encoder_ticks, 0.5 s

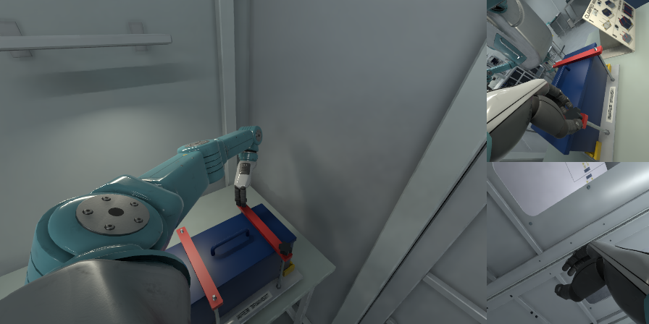R joints -12 30 23 131 15 -57 5, 433 -444 1026, 43 -31 -85, 89 -2 46, 30, tips 15 24 124, 21 69 125, 4 69 125. L joints 65 52 -55 30 87 -115 -155, 388 538 950, 1 -1 -100, 66 75 0, 26, tips 21 -27 124, 20 -70 125, 4 -67 125. Torso joints 383. Base. Head 57 33. Camera 93 74 1460, 46 70 -54, 84 -54 0
1908,2389,2306,3543,2224,1401,2109,30,15,24,124,21,69,125,4,69,125,2790,2643,1423,2392,3038,744,285,26,21,-27,124,20,-70,125,4,-67,125,383,0,0,2048,2697,2423

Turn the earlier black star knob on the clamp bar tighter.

1908,2389,2307,3542,2225,1402,2109,30,15,24,124,21,69,125,5,68,125,2792,2640,1415,2393,3026,739,264,10,13,-47,117,22,-55,121,4,-60,122,383,0,0,2048,2697,2423
